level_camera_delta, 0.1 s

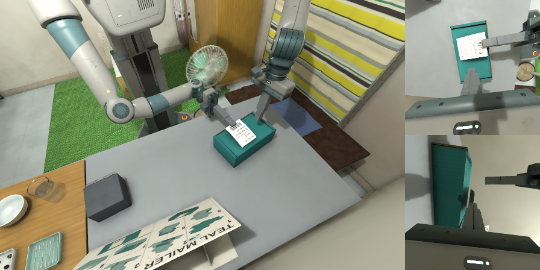R 86 554 465, 58 7 -81, 4 -100 -5, 0. L 184 515 469, -13 99 -10, -59 0 81, 0. Base. Camera 661, -5 80 60, 100 6 0

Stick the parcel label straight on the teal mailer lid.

R503517500501501500499 L468518454503499496500 B500500500
